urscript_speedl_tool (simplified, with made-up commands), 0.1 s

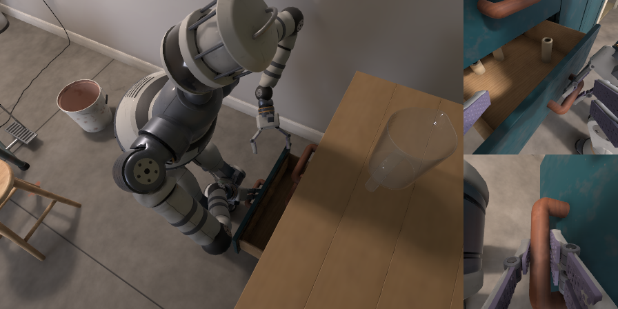R 16 1165 507, 57 76 31, 79 -41 -46, 23. L 95 1006 610, 11 55 -83, -99 0 -13, 120. Camera 1220, -5 86 51, 100 6 0

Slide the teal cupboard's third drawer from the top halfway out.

right: speedl(in_tool([0.009, -0.050, -0.016, 0.10, 0.00, 0.05]), a=5)
right: rq_move(253)
left: speedl(in_tool([0.000, 0.000, 0.000, 0.00, 0.00, 0.00]), a=5)
left: rq_move(0)
